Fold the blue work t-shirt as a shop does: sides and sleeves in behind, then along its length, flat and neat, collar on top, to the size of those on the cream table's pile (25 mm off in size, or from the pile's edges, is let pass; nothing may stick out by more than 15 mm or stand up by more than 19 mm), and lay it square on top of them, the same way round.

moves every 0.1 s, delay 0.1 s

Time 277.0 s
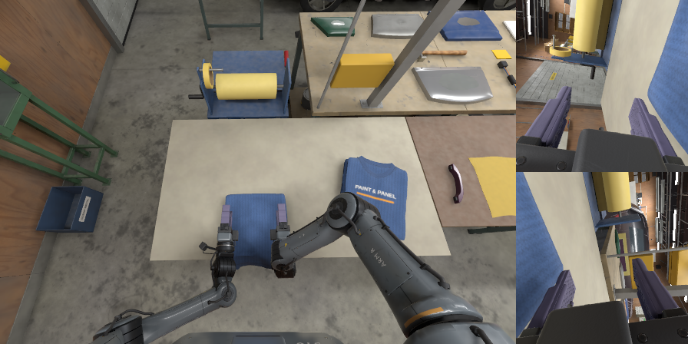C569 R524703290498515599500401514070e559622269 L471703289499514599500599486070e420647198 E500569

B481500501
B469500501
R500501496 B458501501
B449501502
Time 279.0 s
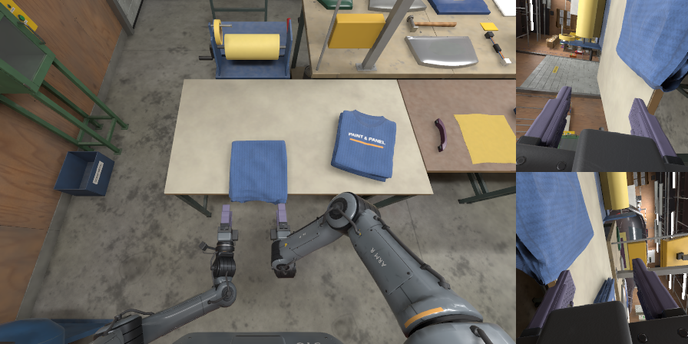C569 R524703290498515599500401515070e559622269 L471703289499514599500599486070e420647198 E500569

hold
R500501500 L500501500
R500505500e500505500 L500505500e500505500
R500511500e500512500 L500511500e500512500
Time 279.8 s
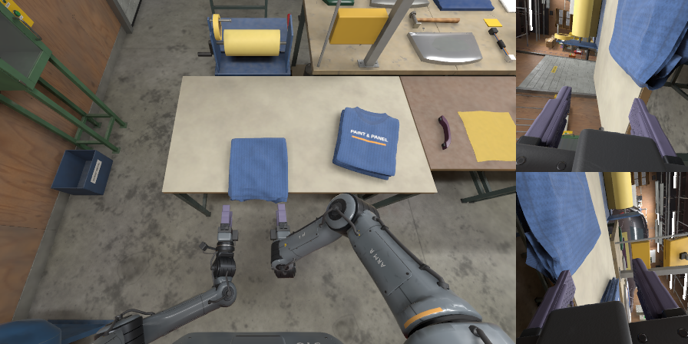C569 R524704290498515599500401515070e558623269 L471704289499514599500599486070e420648198 E500569

R500520500e500520500 L500520500e500520500
R500519500e501519501 L500519500e499520500
R501520500e501520500 L500520500e500520500
R501520500e501520500 L500520500e500520500
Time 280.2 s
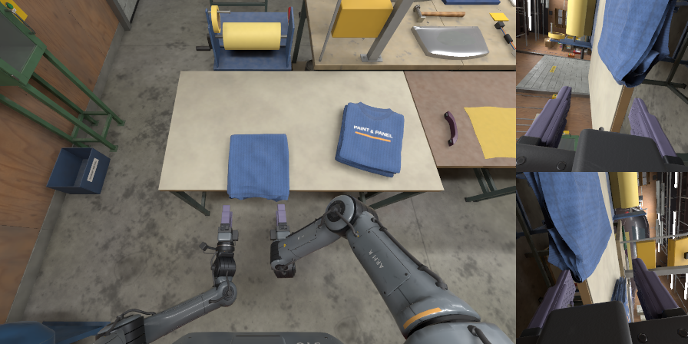C569 R524705290498515599500401515070e558624268 L471705289499514599500599486070e421648198 E500569

R500519500e500519501 L501519500e500520500
R500519500e500519501 L500519500e499520500
R500519500e501519501 L500519500e499520500
R500516500e502517503 L500516500e497520500
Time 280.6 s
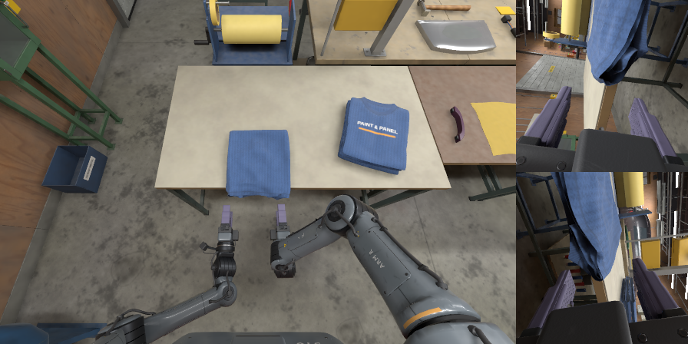C569 R525705290498515599500401515070e558624268 L471705289499514599500599486070e421648198 E500569

R500509500e503511504 L500510500e496515500
R500503501
hold
hold
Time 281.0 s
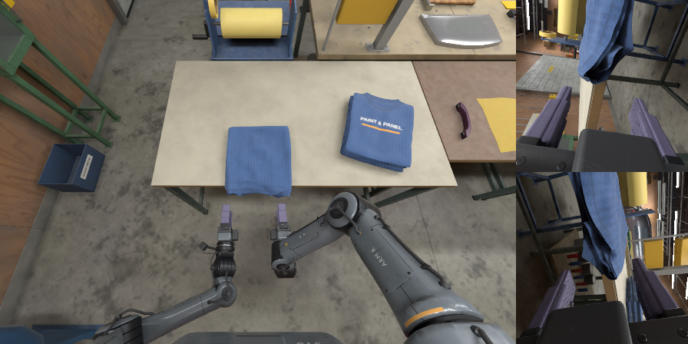C569 R525702290498515599500401515070e559622269 L471703289499514599500599486070e419647198 E500569

hold
hold
R501501501500500500514 L501500502500500500514
R503501503 L503500504e503501497
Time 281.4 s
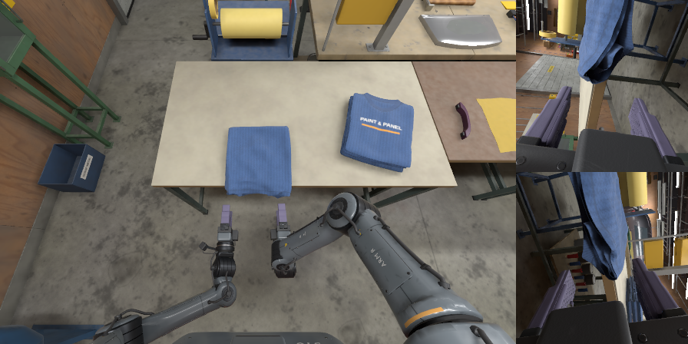C569 R525703290498515599500401515070e559622269 L471703289499514599500599486070e420647198 E500569

R505502506500501500500 L504500507e506501496
R507503508 L506500508e506501499
R507503510 L506500511500501500500e506501504
R507502512501501500500 L506500513e504501507
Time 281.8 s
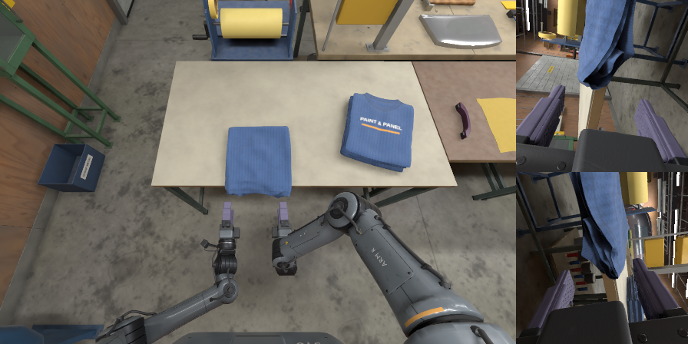C569 R526704293499515599500401515078e559622270 L473703292499514599500599486084e422648198 E500569

R504501513 L504500514
R502501513500501500500 L502501514
R500500513 L501501515500501500500
R500500514 L500500515
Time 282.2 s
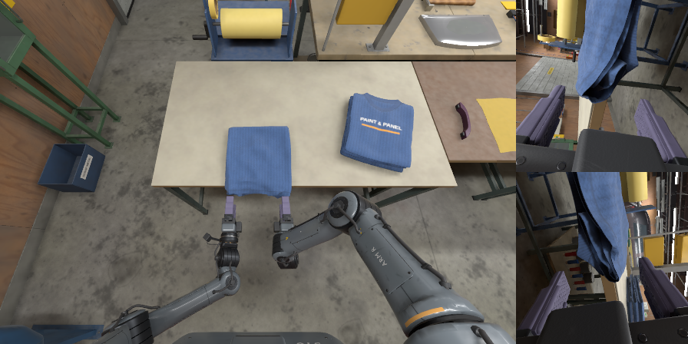C569 R529704298500514599500401514084e559621270 L475703298499514599500599486084e424649201 E500569

R500500515 L499500515
R500500514e495501499 L500500515
R500500514e494502498 L500500515
R500501515e492502498 L500500515
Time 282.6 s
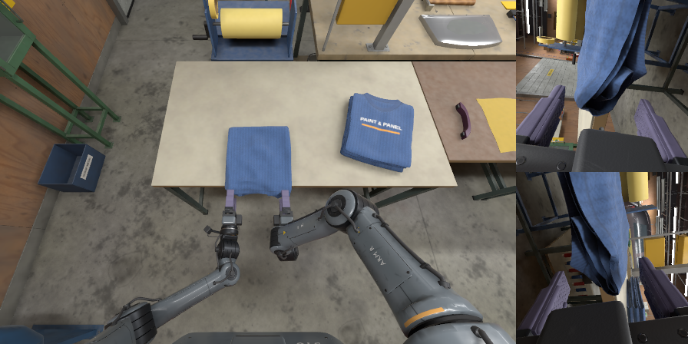C569 R529704305500514599500401514084e557621270 L475703305500514599500599486084e425649205 E500569

R499500514e489503496 L500500514
R500500512e488505493 L500500512
R500500508e488507491 L500500508
R500500504500500500486e490508491 L500500505500500500486
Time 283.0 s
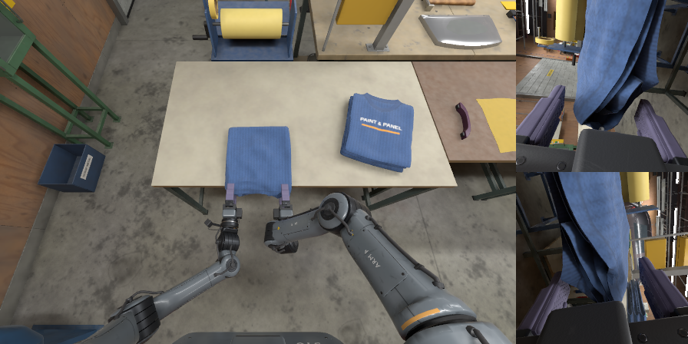C569 R529704311500514599500401514084e553622269 L475703311500514599500599486084e426649209 E500569

L500500503
R500499500500500500474 L500499501500500500474
R500498500
R500497500500501500478e506497504 L500499499500500500467
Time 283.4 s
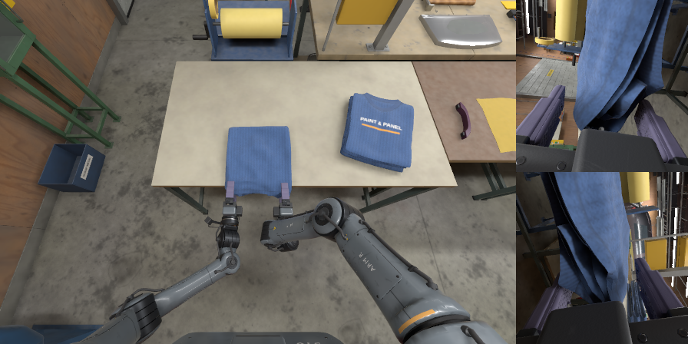C569 R528704312500514599500401514068e550624267 L475703313500514599500599486079e426649210 E500569

R500497500e506496505
R500498500500500500490e505497504 L501498500500500500490
R500498500500499500489e504497504 L501498500500500500490
R500497500500500500490e504497504 L500499500500500500490
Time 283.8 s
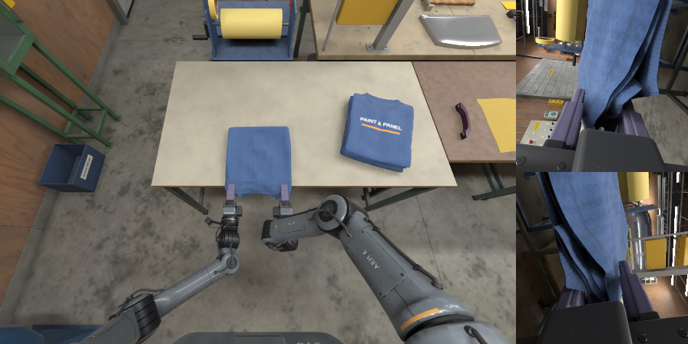C569 R528703312500514599500401514036e553623268 L475702312500514599500599486040e426649209 E500569

Re504497503 L500499500500500500490
R500498500500500500490 L500499500500500500490
R500498500 L500499500500500500490
R501498500500500500497 L500499500
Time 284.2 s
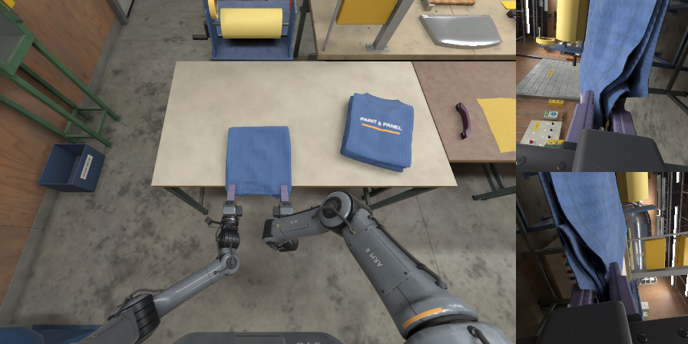C569 R528702312500514599500401514017e554621270 L475702312500514599500599486020e425649209 E500569

L499499500
Re500497503
R499500500 L500500500
R500500500500500500493 L500500500500500500492
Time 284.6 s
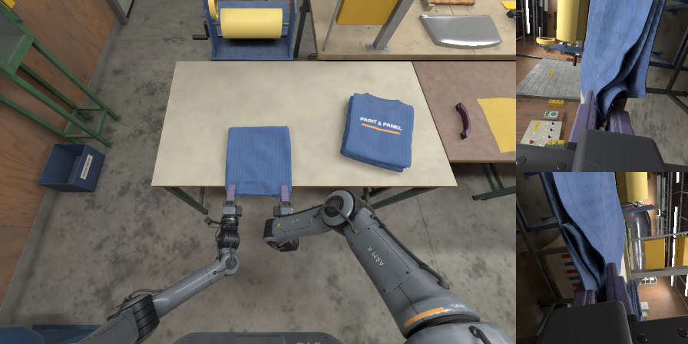C569 R529701312500514599500401514014e555621270 L475701312500514599500599486016e425649209 E500569

R500500500500500500493 L500500500500500500492
R500500500500500500495 L500500500500500500495
R500500500500500500495 L500500500500500500495
R500500500500500500495 L500500500500500500495
hold
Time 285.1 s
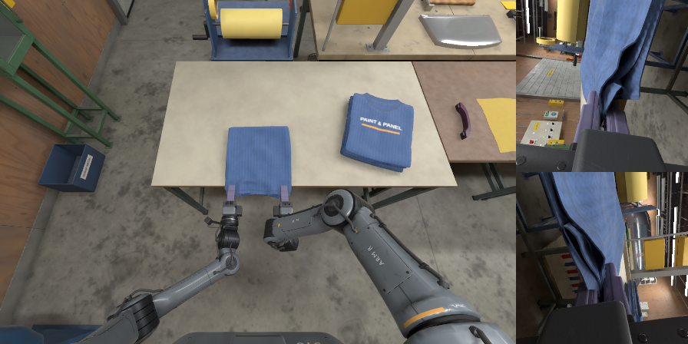C569 R528701312500514599500401514010e555620271 L475701312500514599500599486010e425649209 E500569

hold
hold
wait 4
R500499500499500500500 L500499500499500500500
R500497500498500500500 L500497500498500500500
